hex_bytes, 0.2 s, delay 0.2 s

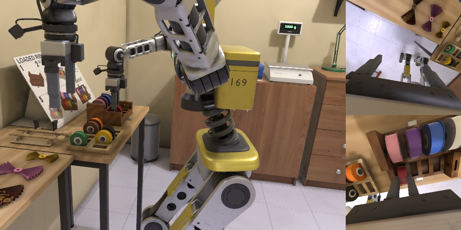R -216 381 1234, 0 100 0, 13 0 99, 20. L -232 189 671, 0 100 0, -4 0 100, 110. Base. Camera 458, 2 31 95, 100 -6 0

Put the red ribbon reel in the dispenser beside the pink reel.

8007FF812800800800AF8800800800800800800000800800800
